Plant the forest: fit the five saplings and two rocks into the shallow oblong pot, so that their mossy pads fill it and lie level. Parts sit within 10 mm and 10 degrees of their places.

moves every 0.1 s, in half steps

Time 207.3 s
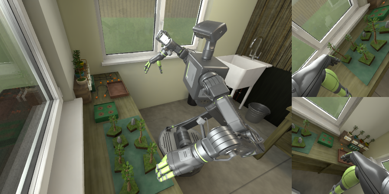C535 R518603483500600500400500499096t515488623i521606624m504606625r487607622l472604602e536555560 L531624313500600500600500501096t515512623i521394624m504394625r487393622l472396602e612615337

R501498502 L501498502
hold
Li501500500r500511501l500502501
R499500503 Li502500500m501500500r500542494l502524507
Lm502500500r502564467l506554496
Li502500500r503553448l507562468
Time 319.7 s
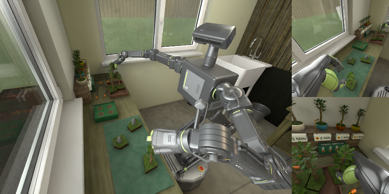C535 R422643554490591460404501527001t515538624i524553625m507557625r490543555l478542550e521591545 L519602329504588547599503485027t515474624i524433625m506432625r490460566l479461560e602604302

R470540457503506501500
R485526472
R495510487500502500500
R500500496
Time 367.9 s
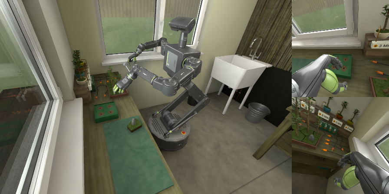C535 R465641609497599486400496493035t515522624i524572625m506572626r490540566l479539559e554588660 L452636464465590527565502576047t515484624i524422625m506422625r490460566l478461560e539598419

L514478395505536504500
L520486397504536503500
L522488400505536502500
L524492405505534502500
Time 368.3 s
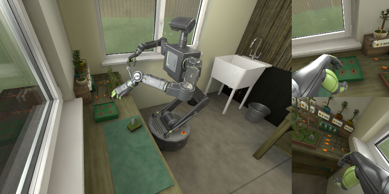C535 R465641609497599486400496493035t515522624i524572625m506572626r490540566l479539559e554588660 L457633443473588539583501556047t515484624i524422625m506422625r490460566l478461560e558597406

L527498415504532503500e561488474
L528502426504528503500
L528504433503526501500
L531508438503526501500
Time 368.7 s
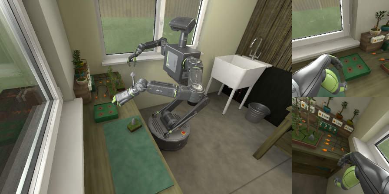C535 R465641608497599486400496493035t515522624i524572625m506572626r490540566l479539559e554588660 L463633427480586546593501537047t515484624i524422625m506422625r490460566l478461560e570595402

L531510443503526501500
L535514443504528500500
L539516441504528498500
L542520439504532498500
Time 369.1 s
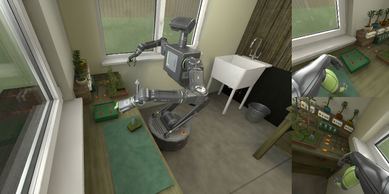C535 R465641608497599486400496493035t515522624i524572625m506572626r490540566l479539559e554588660 L471636414490585552598500518047t515484624i524422625m506422625r490460566l478461560e575598401

L543522441504534500500
L541526444504536500500
L537528451504538498500
L529526462504536498500
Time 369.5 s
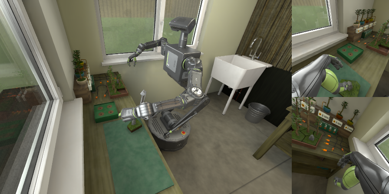C535 R465641608497599486400496493035t515522624i524572625m506572626r490540566l479539559e554588660 L480642403505583556600500491047t515484624i524422625m506422625r490460566l478461560e570602402

L521524475504532498500
L512518489504522498500
L505510497502514499500
L502504499
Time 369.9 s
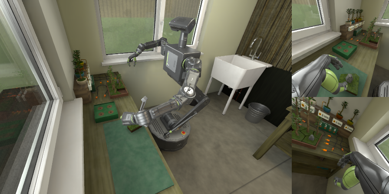C535 R465641608497599486400496493035t515522624i524572625m506572626r490540566l479539559e554588660 L482646401514582556597500476047t515484624i524422625m506422625r490460566l478461560e561604406

hold
L502500499500500500500
hold
hold
hold
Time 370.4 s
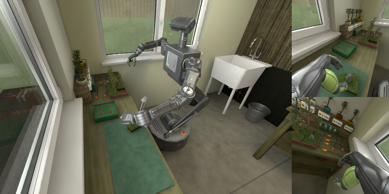C535 R465641608497599486400496493035t515522624i524572625m506572626r490540566l479539559e554588660 L482646401514582556597500476047t515484624i524422625m506422625r490460566l478461560e560604406

L501510511
L503526519500502500500
L504538525
L505544527e519516497
